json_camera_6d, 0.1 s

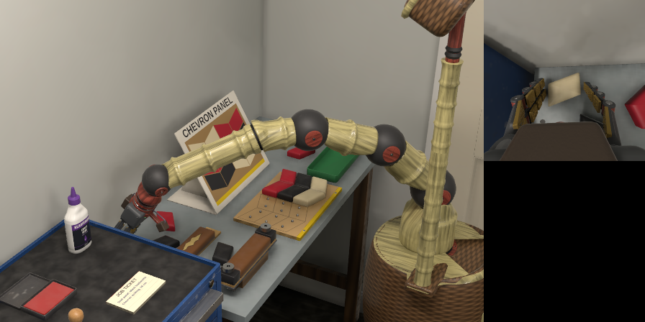R -344 228 2131, -45 64 62, 47 -42 78, 86. Camera 1268, 0 -87 -49
{"arm": {"position": [-0.344, 0.228, 2.131], "rotation": [-0.757, -0.643, 0.115, 0.471, -0.415, 0.778], "gripper": 0.086}}

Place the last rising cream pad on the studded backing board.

{"arm": {"position": [-0.345, 0.228, 2.131], "rotation": [-0.757, -0.643, 0.116, 0.471, -0.414, 0.779], "gripper": 0.062}}
